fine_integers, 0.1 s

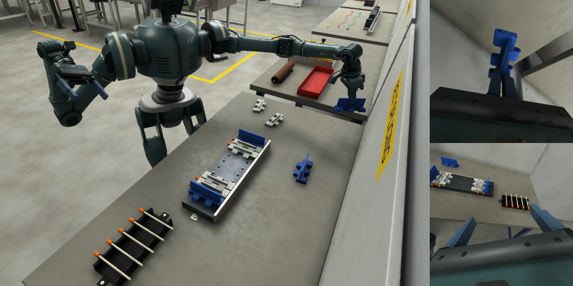R 295 -360 307, 81 34 -47, 55 -72 42, 110. L 529 618 166, 16 30 -94, -89 46 -1, 5. Base. Camera 1125 -355 707, -69 37 -62, 46 89 1
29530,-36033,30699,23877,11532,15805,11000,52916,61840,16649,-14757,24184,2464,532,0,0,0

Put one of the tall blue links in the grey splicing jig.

29530,-36039,30697,23878,11534,15808,11000,52822,58667,17291,-16759,23005,2812,0,-16,-12,1
